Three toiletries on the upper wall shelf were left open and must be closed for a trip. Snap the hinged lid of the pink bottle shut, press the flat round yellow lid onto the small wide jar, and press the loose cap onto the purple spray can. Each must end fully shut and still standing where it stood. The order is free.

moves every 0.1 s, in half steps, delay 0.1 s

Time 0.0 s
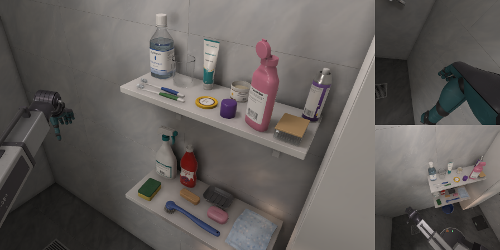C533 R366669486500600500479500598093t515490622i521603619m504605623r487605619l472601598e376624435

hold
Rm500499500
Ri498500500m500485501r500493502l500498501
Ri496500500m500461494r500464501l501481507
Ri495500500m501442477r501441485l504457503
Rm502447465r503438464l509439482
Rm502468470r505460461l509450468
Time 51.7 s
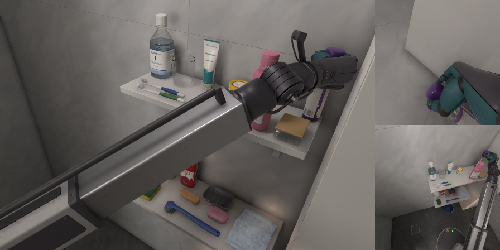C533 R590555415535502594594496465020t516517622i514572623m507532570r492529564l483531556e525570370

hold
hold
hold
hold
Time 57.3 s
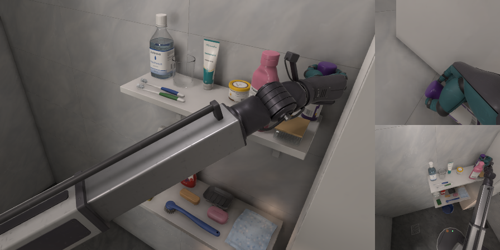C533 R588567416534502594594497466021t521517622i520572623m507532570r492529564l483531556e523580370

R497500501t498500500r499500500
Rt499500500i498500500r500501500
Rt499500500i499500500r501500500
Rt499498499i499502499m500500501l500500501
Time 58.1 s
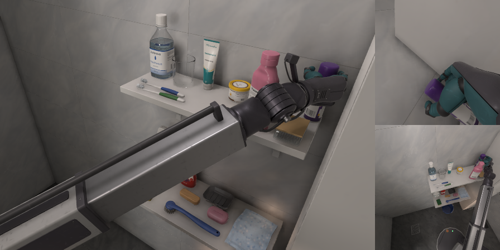C533 R588567416534502594594497466035t517509621i515585622m507533578r492529570l483530561e523580370

Ri500501500m499503508r499501506
Rt499501500r499501504l499501507
Rm500502505l500501502
Rl500501502
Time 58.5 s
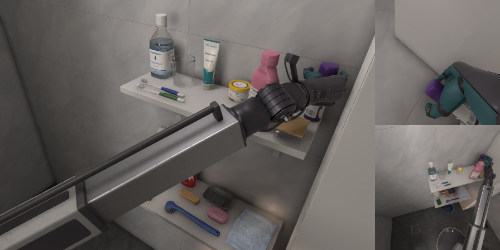C533 R588567416534502594594497466037t515509622i515586622m506536586r491531578l482532569e523580370

Rr500501500l500501502
hold
R494496499
R485490486500502500500
R471484469500504500500
R453488456500504500500
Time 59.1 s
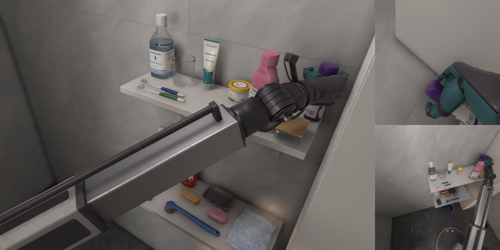C533 R587566414535502593593497465037t515509622i515586622m507536587r491532578l482532570e520579367

R439496448499506502500
R438498441
R443498435500498500500
R450496432498494499500
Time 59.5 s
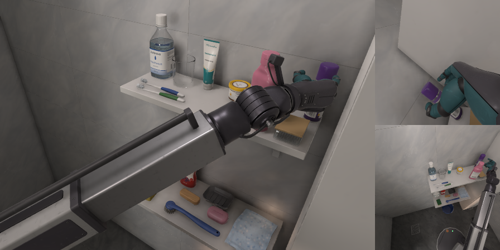C533 R575565401538502592592497462037t515509622i515586622m507536587r491532578l482532570e507579356

R451492430498492499500
R443490435
R437492443501496498500
R433492450
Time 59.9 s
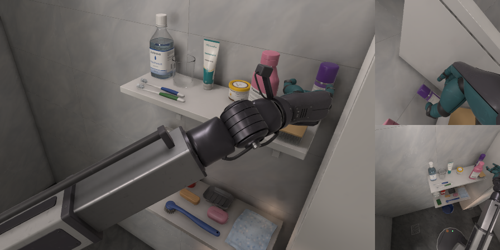C533 R563564386535502594594497465037t515509622i515586622m507536587r491532578l482532570e496579342

R437494456500500500500
R449496467
R464498477
R480500490
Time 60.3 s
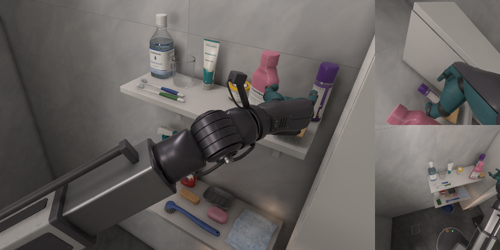C533 R551563376535502594594497465037t515509622i515586622m507536587r491532578l482532570e486579334

hold
R498498504
hold
hold
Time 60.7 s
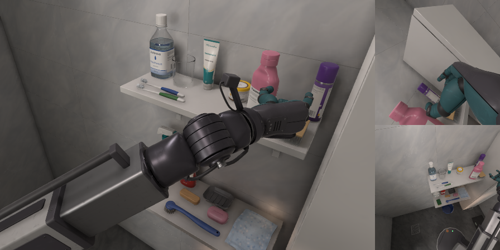C533 R550563375535502594594497466037t515509622i515586622m507536587r491532578l482532570e485579334

hold
hold
hold
hold
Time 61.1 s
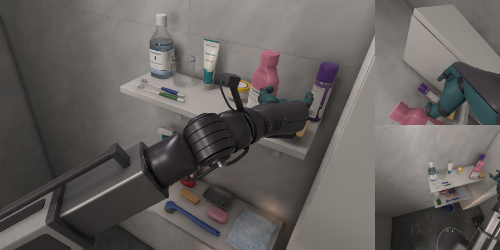C533 R550563375534502594594497466037t515509622i515586622m507536587r491532578l482532570e485579334

hold
hold
hold
hold
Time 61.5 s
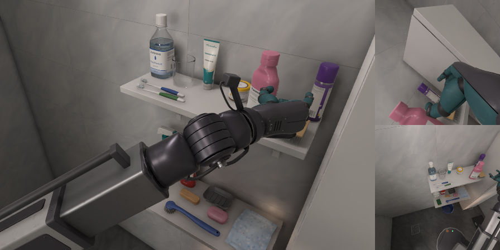C533 R550563375534502594594497466037t515509622i515586622m507536587r491532578l482532570e485579334

done
